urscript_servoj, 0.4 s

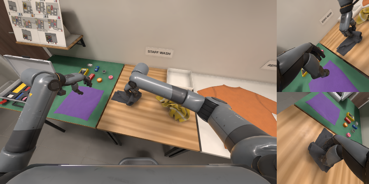R joints 49 25 -59 93 55 -75 -4, 529 31 863, -9 -29 -95, 32 90 -31, 7, tips 18 37 122, 25 60 124, 6 61 124, -13 56 121. L joints -4 40 7 129 52 -77 -7, 500 306 975, 9 -4 -99, -87 47 -10, 44, tips 16 -17 123, 26 -77 125, 6 -77 124, -15 -77 121. Torso joints 689. Base. Head 0 53. Camera 125 0 1436, 61 0 -80, 0 -100 0
servoj([0.8465, 0.4437, -1.0218, 1.6223, 0.9557, -1.3135, -0.0734]) # right
rq_move(237) # right
set_thumb([0.018, 0.037, 0.122]) # right
set_index([0.025, 0.060, 0.124]) # right
set_middle([0.006, 0.061, 0.124]) # right
set_ring([-0.013, 0.056, 0.121]) # right
servoj([-0.0656, 0.6966, 0.1215, 2.2488, 0.9119, -1.3436, -0.1173]) # left
rq_move(139) # left
set_thumb([0.016, -0.017, 0.123]) # left
set_index([0.026, -0.077, 0.125]) # left
set_middle([0.006, -0.077, 0.124]) # left
set_ring([-0.015, -0.077, 0.121]) # left
set_torso([0.689])
set_base([0.000, 0.000, 0.0000])
set_head([0.0004, 0.9201])

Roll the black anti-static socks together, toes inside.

servoj([1.0566, 0.1986, -1.1341, 1.2413, 1.0431, -1.4496, -0.2088]) # right
rq_move(255) # right
set_thumb([0.021, 0.065, 0.109]) # right
set_index([0.024, 0.042, 0.117]) # right
set_middle([0.006, 0.050, 0.120]) # right
set_ring([-0.013, 0.055, 0.121]) # right
servoj([-0.0662, 0.6963, 0.1230, 2.2482, 0.9140, -1.3434, -0.1187]) # left
rq_move(138) # left
set_index([0.027, -0.077, 0.124]) # left
set_ring([-0.016, -0.077, 0.121]) # left
set_base([0.000, 0.000, 0.0003])
